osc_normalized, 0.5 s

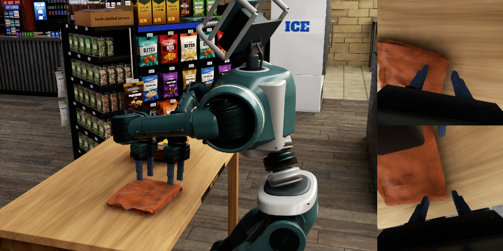R 299 -34 51, 3 15 -99, -18 -97 -15, 55. L 422 -54 45, -3 15 -99, -21 -97 -14, 55. Base. Camera -203 1334 688, 30 -91 -29, -95 -30 -2

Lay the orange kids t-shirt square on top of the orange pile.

[-0.001, -0.006, -0.132, 0.005, 0.012, 0.001, 0.01, 0.005, -0.006, -0.109, -0.011, 0.005, 0.000, 0.00, 0.000, 0.000, 0.000]
